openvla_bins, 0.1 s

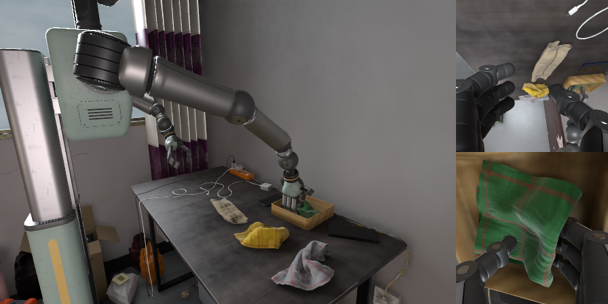R 293 234 1046, 27 87 41, -74 46 -49, 33, tips 0 -27 146, 23 21 147, 0 24 147, -23 21 147. L -225 51 1244, 46 85 -26, 82 -29 48, 40, tips 0 30 145, 23 -28 147, 0 -28 147, -23 -28 147. Base. Camera 1255, -4 -97 -23

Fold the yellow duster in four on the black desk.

127 126 128 128 128 128 101 128 128 128 128 129 128 128 128 128 128 130 128 128 128 128 128 128 128 81 128 128 128 128 128 128 128 128 128 128 128 128 128 128 128
